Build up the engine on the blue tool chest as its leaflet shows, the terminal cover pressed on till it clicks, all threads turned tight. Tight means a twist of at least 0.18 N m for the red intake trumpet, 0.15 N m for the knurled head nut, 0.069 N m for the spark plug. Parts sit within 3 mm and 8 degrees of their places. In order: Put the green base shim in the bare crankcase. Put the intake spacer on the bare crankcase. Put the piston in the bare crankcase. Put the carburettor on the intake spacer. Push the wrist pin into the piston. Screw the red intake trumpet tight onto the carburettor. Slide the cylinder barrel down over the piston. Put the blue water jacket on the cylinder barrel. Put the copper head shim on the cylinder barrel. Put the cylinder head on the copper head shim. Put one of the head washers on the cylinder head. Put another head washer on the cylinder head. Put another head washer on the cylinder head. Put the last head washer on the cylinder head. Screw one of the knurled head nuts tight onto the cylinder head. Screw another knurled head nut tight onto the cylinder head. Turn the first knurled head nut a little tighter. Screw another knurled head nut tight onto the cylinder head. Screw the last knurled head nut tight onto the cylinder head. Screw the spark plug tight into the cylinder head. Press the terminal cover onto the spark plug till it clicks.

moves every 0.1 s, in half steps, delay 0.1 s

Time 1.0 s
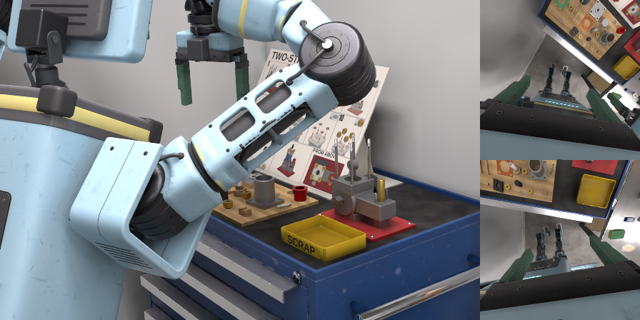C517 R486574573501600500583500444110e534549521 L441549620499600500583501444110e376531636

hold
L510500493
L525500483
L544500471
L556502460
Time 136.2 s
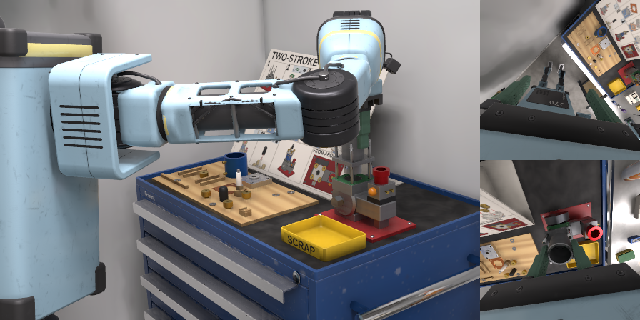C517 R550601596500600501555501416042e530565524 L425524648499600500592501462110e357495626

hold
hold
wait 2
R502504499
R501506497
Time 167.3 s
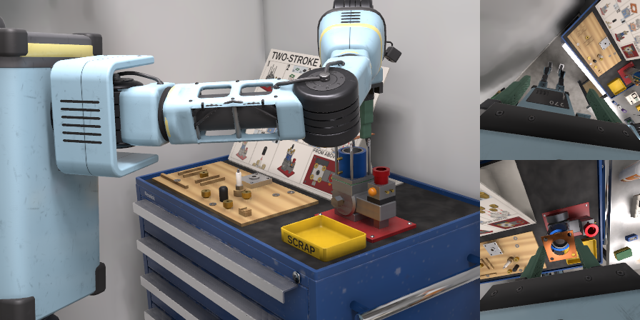C517 R550596596499600500555501416057e530566526 L425524648499600500592501462110e357495626

hold
R500502500
R498506501
R497508499498498501500
R497508499
R500508500
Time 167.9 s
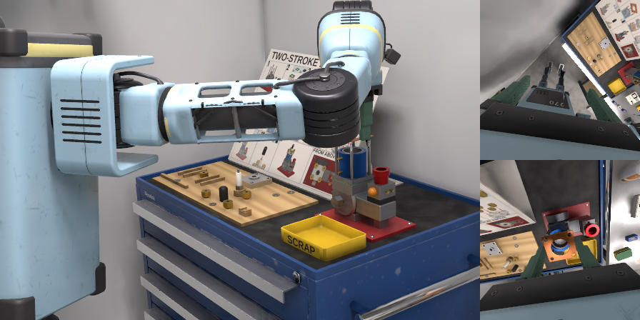C517 R550597596499600500556501417057e530566526 L425524648499600500592501462110e357495627

R500508500
R500508500
R500508500
R500508500
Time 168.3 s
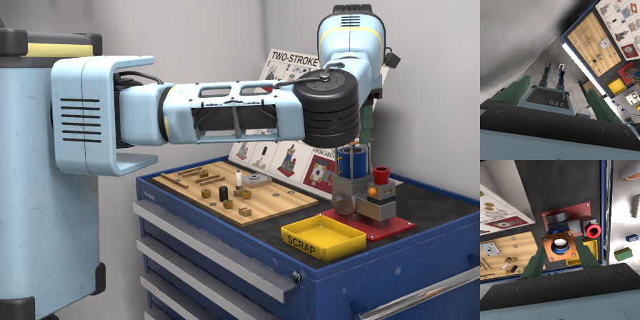C517 R550599596499600500556500417057e530566526 L425524648499600500592501462110e357495627

R500508500
R500508500
R500508500
R499508498
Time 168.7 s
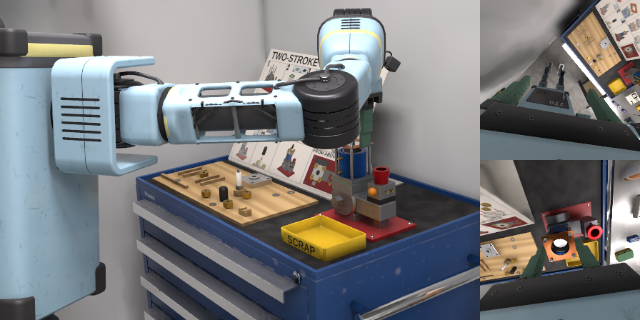C517 R550601596499600500556500417057e530566525 L425524648499600500592501462110e357495627

R497506499
hold
R503502501
R504502503
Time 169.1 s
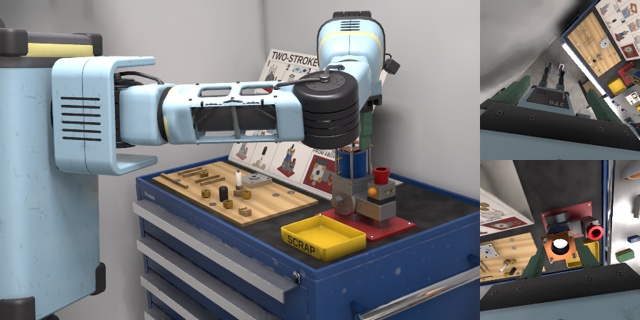C517 R550602596499600500555501417057e530566525 L426524648499600500592501462110e357495627

hold
R499500503
R497500499
R496500497
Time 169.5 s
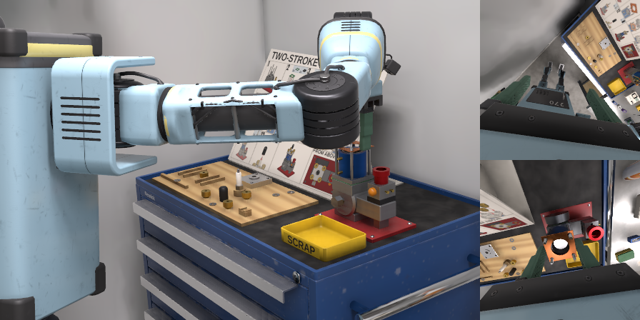C517 R550602596499600500555500417057e530566525 L425524647499600500592501462110e357495627

R498500496
R501500497
R504500500
hold
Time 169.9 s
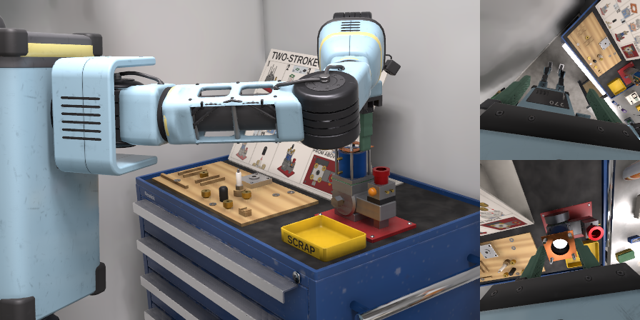C517 R550602596499600500556501417057e530566525 L425524648499600500592501462110e357495627

R500500500
R498502501
R498504501
R500506500
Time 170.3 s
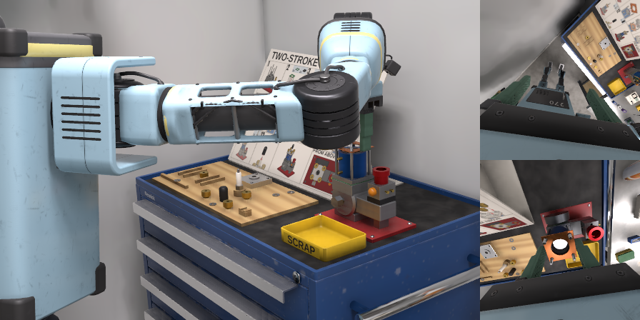C517 R550602596499600500556500417057e530566525 L426524648499600500592501462110e357495627

R500508500
R500506500
hold
R500500500
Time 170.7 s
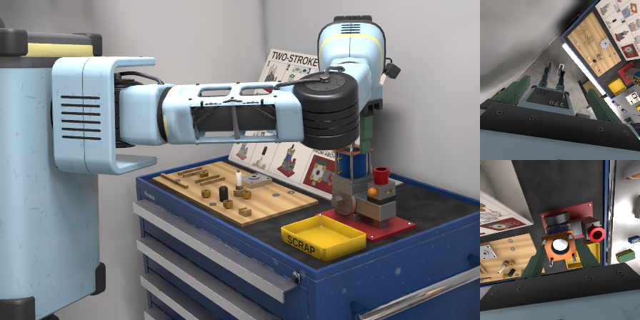C517 R550604596499600500556500417057e530567525 L425524648499600500592501462110e357495627

hold
hold
R500500500500500500510
R500500500500500500508
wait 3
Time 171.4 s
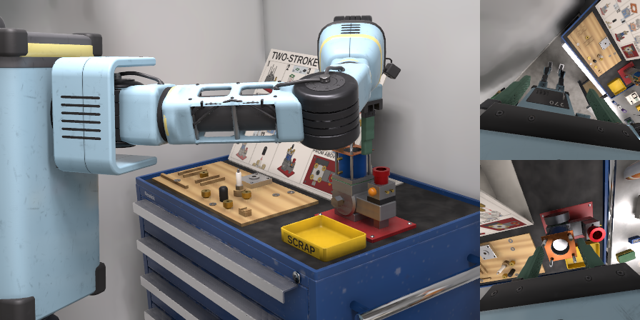C517 R550604596499600500556500417065e530567525 L425524648499600500592501462110e357495627

hold
R500478500
R498456501
R493446508
R484450522e506488529
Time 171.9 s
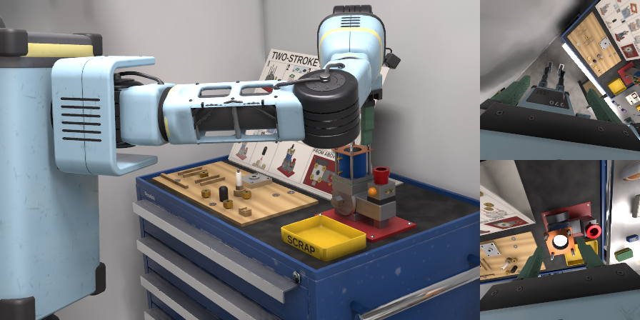C517 R550597596499600500555501417065e530566526 L426524647499600500592501462110e357495627

R467472541
R450496561
R440516576
R434520583
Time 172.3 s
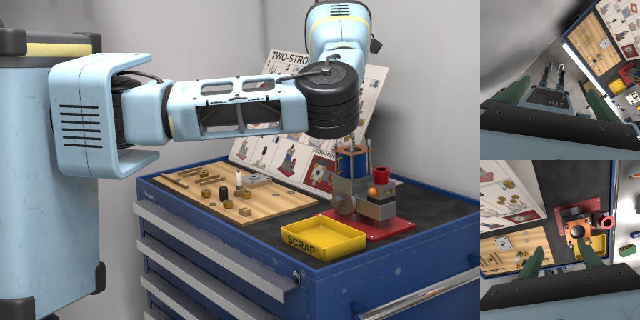C517 R541593606499600500555500417065e531565534 L425524648499600500592501462110e357495626

R433530581
R434538578
R436544577502500499500e496508567
R438546576e492508569
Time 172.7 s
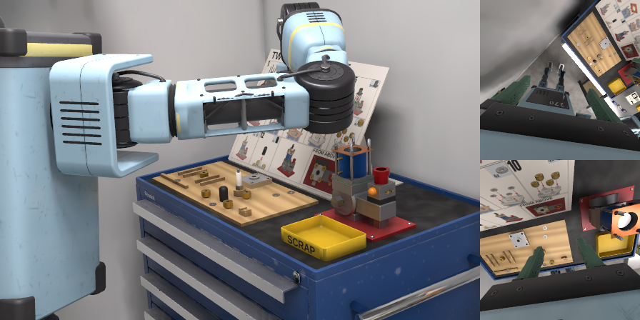C517 R527600624499600499555500417065e532567549 L425524648499600500592501462110e357495626

R438546576e490512573
R438546576
R439546574
R441542570
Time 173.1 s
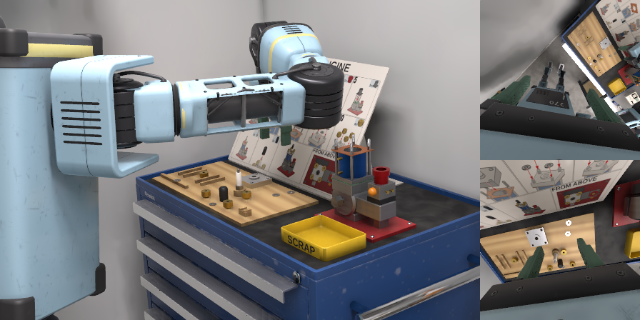C517 R513610641499600500555500417065e529570565 L426524648499600500592501462110e357495627

R453540558
R465538542
R478540527
R486544516
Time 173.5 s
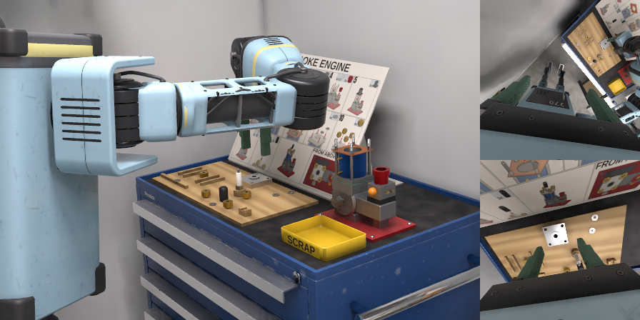C517 R504619652499600500555500417065e524573578 L425524648499600500592501462110e357495627

R495544507
R499538503
R500522500
hold
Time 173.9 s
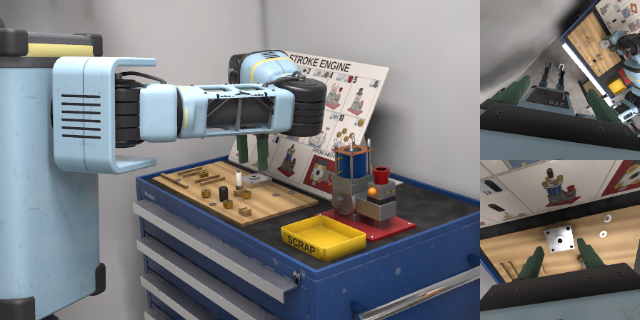C517 R503627654499600500555500417065e523577580 L426524648499600500592501462110e357495627

hold
hold
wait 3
R503514501
R503530501499502498500
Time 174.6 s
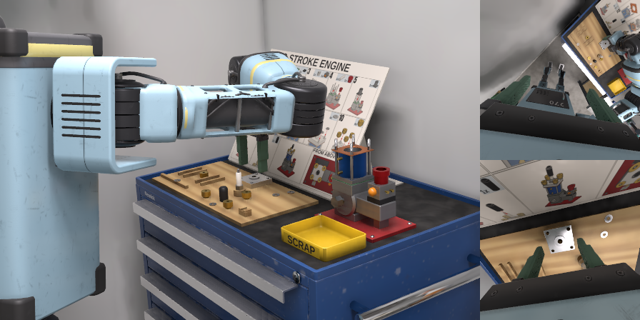C517 R503628654499600500555501417065e523578580 L425524648499600500592501462110e357495627

R503536501
R501532502
R500524500
R499516498
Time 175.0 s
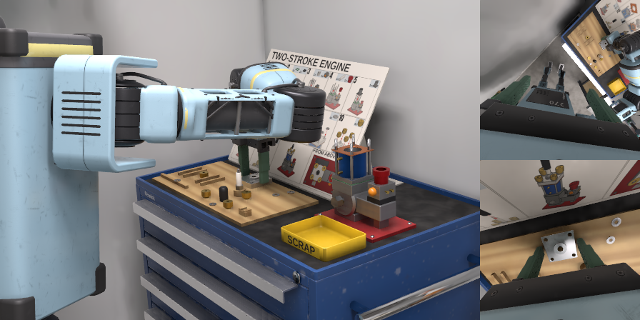C517 R503635654500600500555500416065e523580580 L426524648499600500592501462110e357495627

R502508499
hold
hold
R500500500500500500480
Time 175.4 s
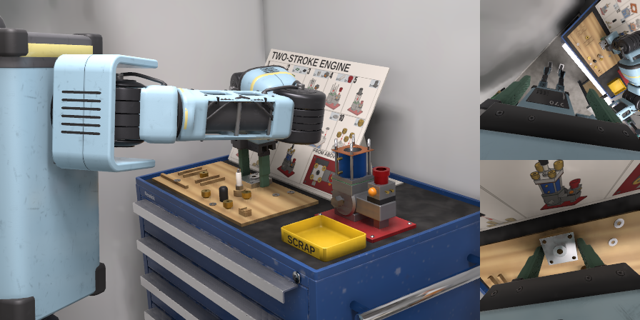C517 R503637654500600500555500416065e523581580 L425524648499600500592501462110e357495627

hold
hold
hold
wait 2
R500480500
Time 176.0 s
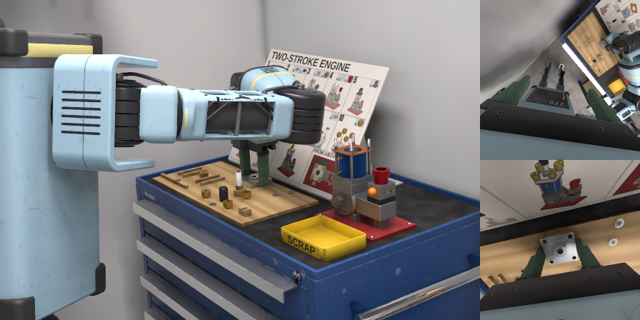C517 R503637654500600500555500416057e523581580 L425524648499600500592501462110e357495627

R501456497
R511432486
R523422470
R537422454
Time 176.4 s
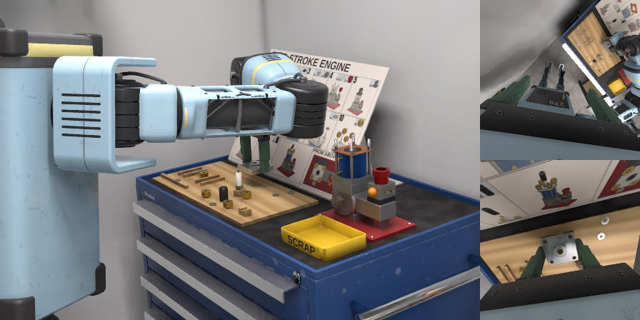C517 R505626652500600500555500416057e524578578 L425524648499600500592501462110e357495627

R547428442500500500500
R553436433
R556444429
R558446428
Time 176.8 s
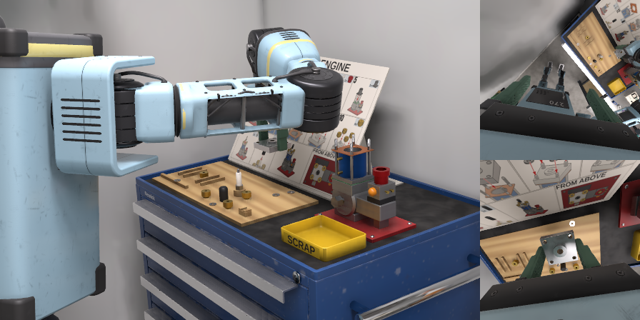C517 R515611639500600501555500416057e529572566 L426524648499600500592501462110e357495627

R559448427
R559448427
R559450425
R560454424
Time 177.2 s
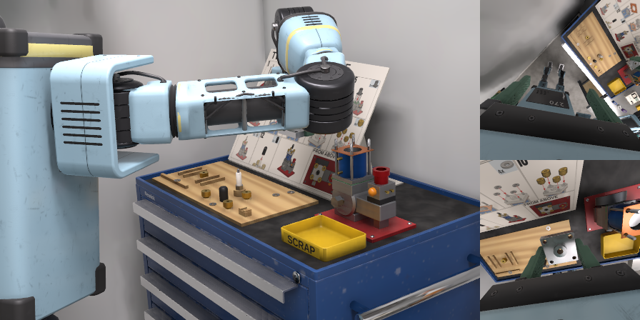C517 R528600623500600501555500416057e532568551 L426524648499600500592501462110e357495627

R562460424
R563470421
R562478424
R551484436
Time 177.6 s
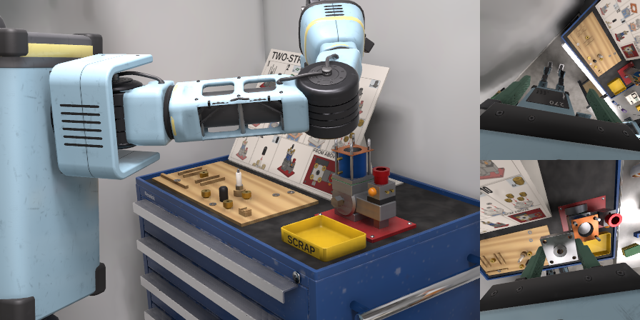C517 R542592606500600500555500416057e532565537 L425524648499600500592501462110e357495627

R539490453
R525502469
R515512481
R507520492
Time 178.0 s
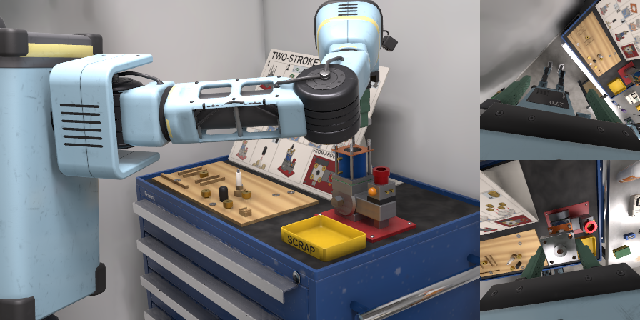C517 R549591596500600500555500416057e531565528 L425524648499600500592501462110e357495627

R501522497
R498516501
hold
hold
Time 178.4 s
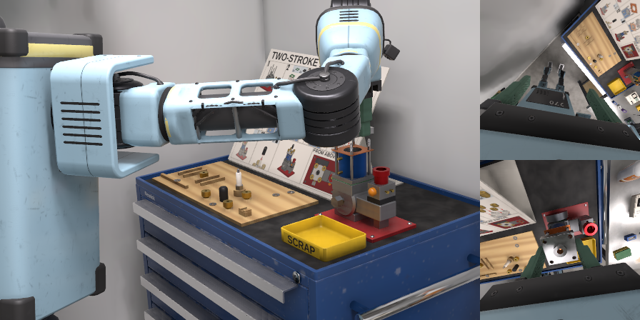C517 R550595596500600500555500416057e530566526 L426524648499600500592501462110e357495627

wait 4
R500502500
R503506501
R503510501
R500510500
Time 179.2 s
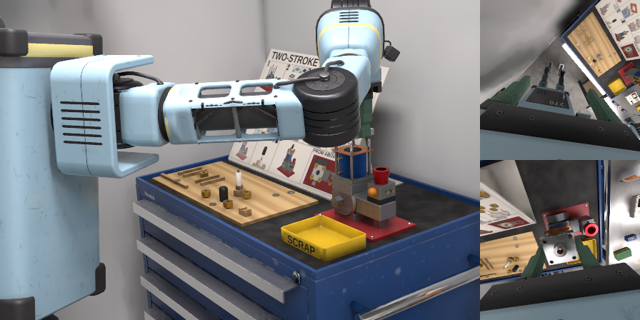C517 R550596596500600500555500416057e530566526 L425524648499600500592501462110e357495627

R500508500
R500506500
R500506500503500501500
R500506500
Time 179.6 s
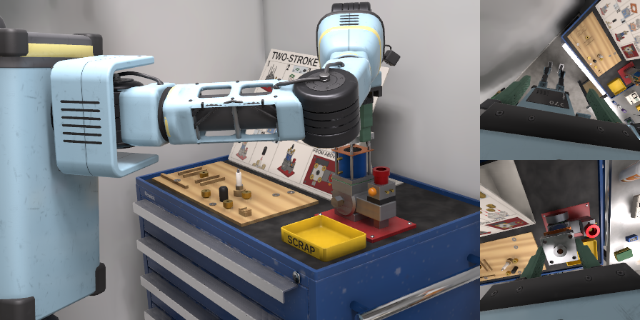C517 R550598596500600500555500416057e530566526 L425524648499600500592501462110e357495627

R500508500500500500500
R500508500
R500510500
R500510500
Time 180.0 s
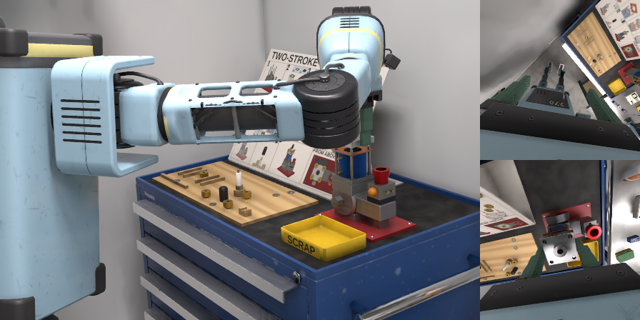C517 R550600596500600501555501416057e530566525 L426524648499600500592501462110e357495627

R499508498
R496504497
R497502499
R504502503
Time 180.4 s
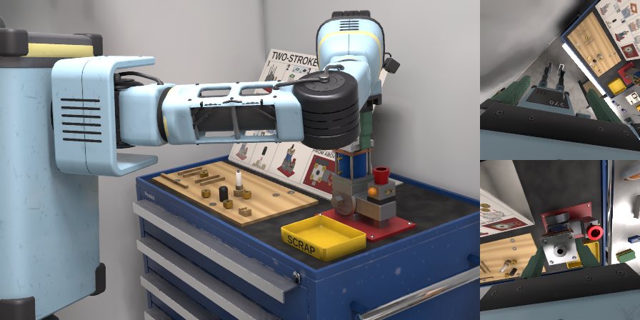C517 R550601596500600501555501416057e530566524 L426524648499600500592501462110e357495627

hold
R502500504
R499500503
R497500499
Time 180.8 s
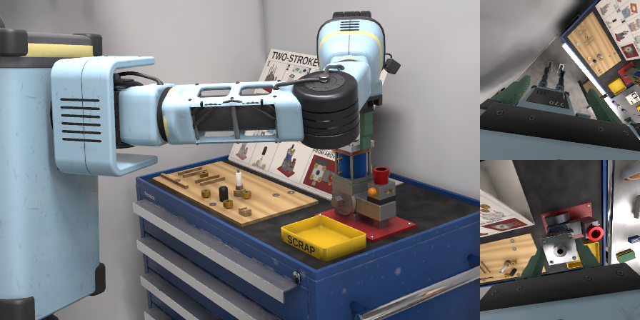C517 R550602596500600500555501416057e530566525 L425524647499600500592501462110e357495627

R496498497
R498498496
R501500497
R504500500
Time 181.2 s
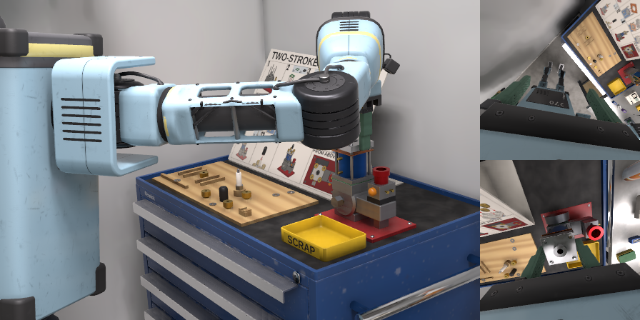C517 R550602596500600501555501416057e530566524 L426524648499600500592501462110e357495627

R504500503
R501500502
R498500501
R498504501
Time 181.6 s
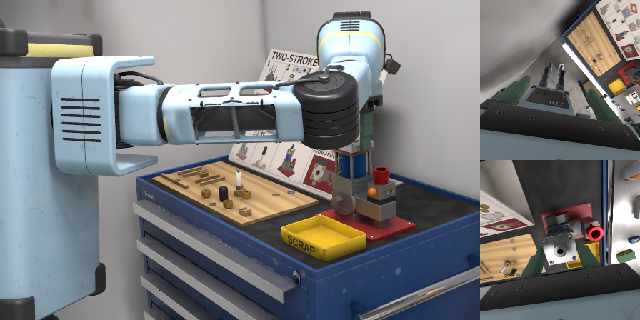C517 R550602596500600501555501416057e530566524 L425524648499600500592501462110e357495627

R500506500
R500506500
hold
hold
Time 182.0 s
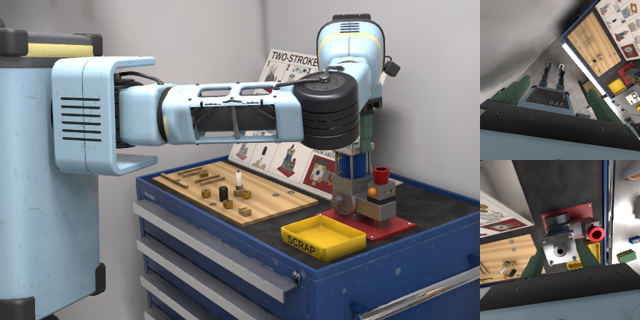C517 R550603596500600501555501416057e530566524 L425524648499600500592501462110e357495627

R500500500
hold
hold
R500500500500500500510
R500500500500500500508
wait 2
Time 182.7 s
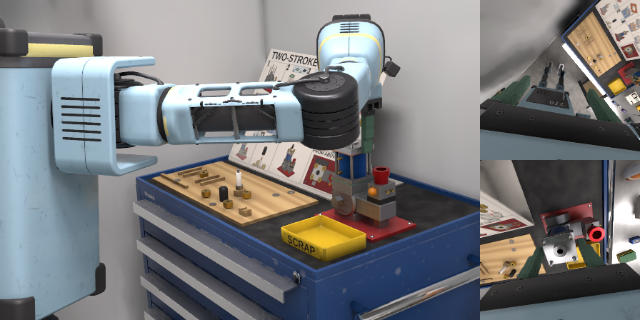C517 R550603596500600501555501416066e530566524 L425524648499600500592501462110e357495627

hold
hold
R500482500
R500462500
R495450507
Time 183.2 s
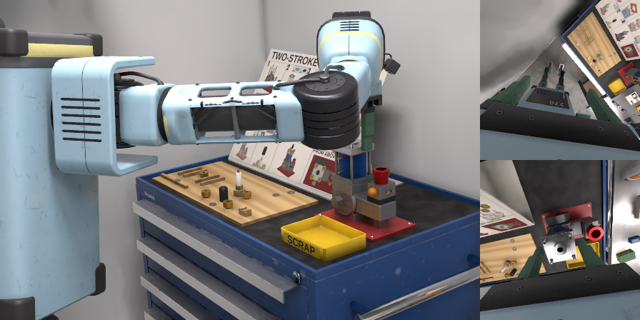C517 R550600596500600501555501416065e530566524 L426524648499600500592501462110e357495627

R488450515500500500493
R475468535e506490535
R463492555500500500491
R451510572
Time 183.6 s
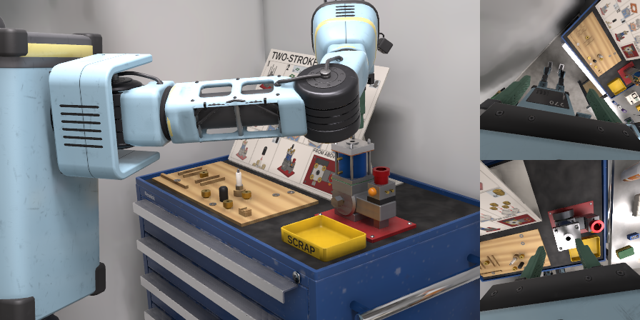C517 R546592602500600501555501416052e531565530 L425524647499600500592501462110e357495627

R447524576498500501493
R448540574
R453558566500500500493
R460572554
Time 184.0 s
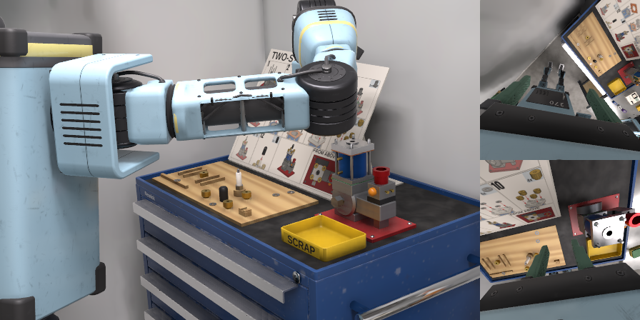C517 R535599618500600500555500416038e532566543 L425524648499600500592501462110e357495627

R465580547502500499494
R467584546e498520532
R469580545501500502495
R473570539
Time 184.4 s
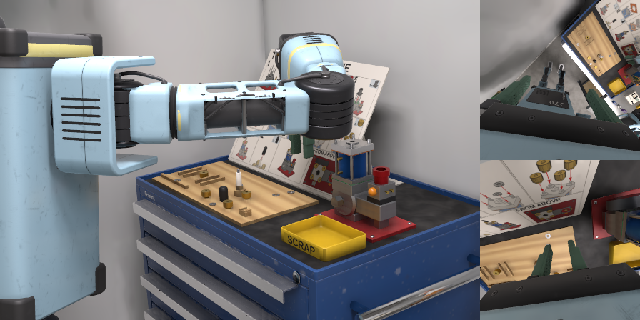C517 R527616628500600500555500416026e532571551 L426524648499600500592501462110e357495627

R478558531
R484542522
R490530512
R496524506
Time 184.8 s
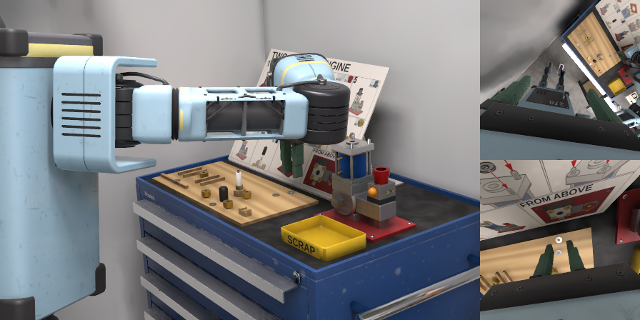C517 R523628634499600500555501416026e531575557 L425524648499600500592501462110e357495627

R498522501
R500512500
hold
hold
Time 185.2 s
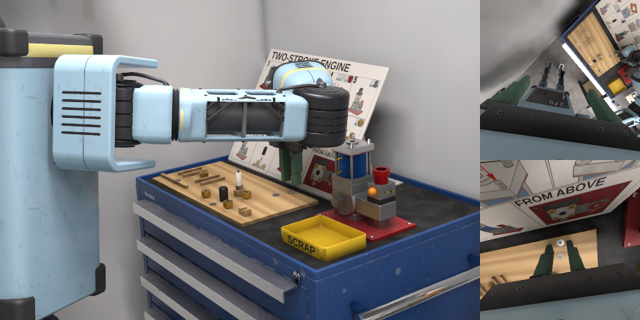C517 R523631635499600500555501416026e530577558 L426524648499600500592501462110e357495627

hold
R500500500
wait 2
R499512498499500498500
R496522497
R497524499
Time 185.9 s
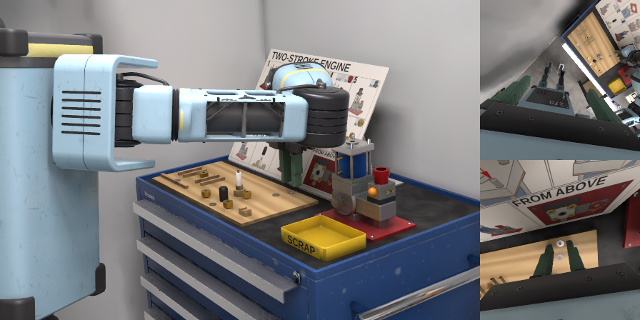C517 R523633635500600500555500416026e530577558 L425524648499600500592501462110e357495627

R500520500
R500516500
R500512500
R500506500
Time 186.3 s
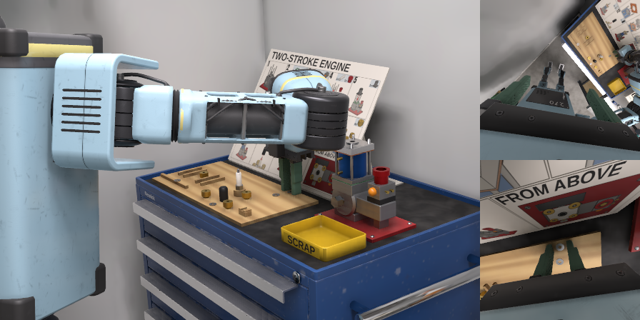C517 R522637635500600500555500416026e530579558 L425524648499600500592501462110e357495627

hold
hold
R500504500500500500480
hold
hold
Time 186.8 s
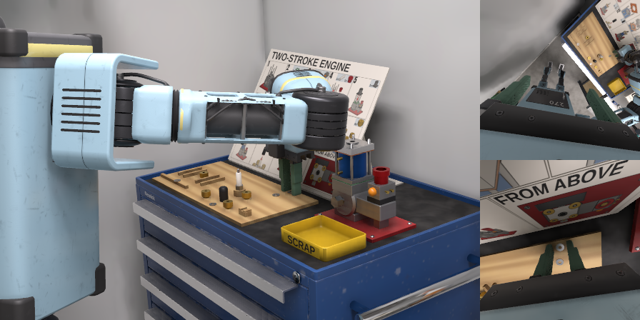C517 R522637635500600500555500416023e530579558 L425524648499600500592501462110e357495627

hold
hold
hold
R500484500
R502464499
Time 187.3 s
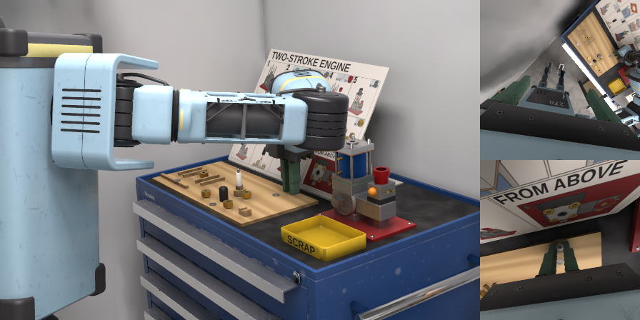C517 R522637634500600500555500416014e530579558 L425524648499600500592501462110e357495627

R511440490
R521426476500502500500
R533422463500504500500
R540422455500506500500
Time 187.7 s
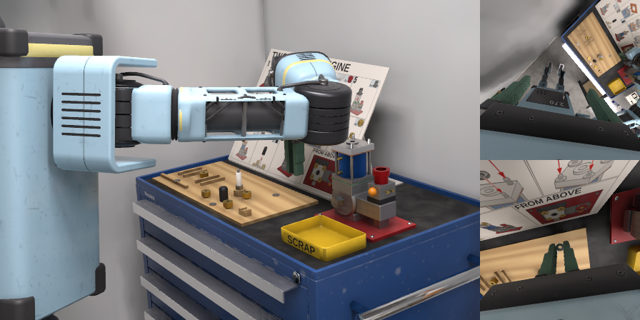C517 R525623631501600501554500416014e531575555 L425524648499600500592501462110e357495627

R544422451498506501500
R544422449498506501500
R544422449500506500500
R545426448500506500500
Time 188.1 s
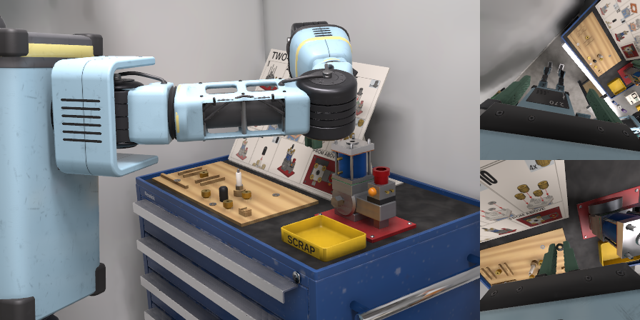C517 R535606620500600501550500413014e532569546 L426524648499600500592501462110e357495627

R552438442500504500500
R559450434499504498500
R561464431499506498500
R560478432498506501500
